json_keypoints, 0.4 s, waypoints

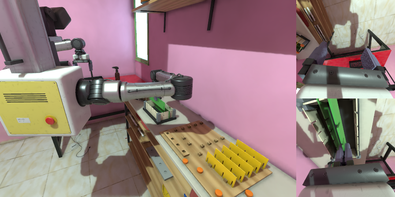R 360 -515 138, 0 0 -100, -44 90 0, 2. L 449 12 336, 0 0 -100, 0 100 0, 94. Base. Camera -563 -456 557, 91 0 -41, 0 -100 -1
{"right": {"points": [359.1, -514.7, 257.5, 364.4, -524.8, 137.6, 354.6, -504.6, 137.5]}, "left": {"points": [448.6, 12.2, 456.1, 448.6, 69.2, 336.1, 448.6, -44.8, 336.1]}, "base": [0.0, 0.0, 0.000]}

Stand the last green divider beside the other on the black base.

{"right": {"points": [358.4, -514.8, 247.6, 362.8, -524.7, 127.7, 353.9, -506.3, 127.6]}, "base": [0.6, 0.3, 0.000]}
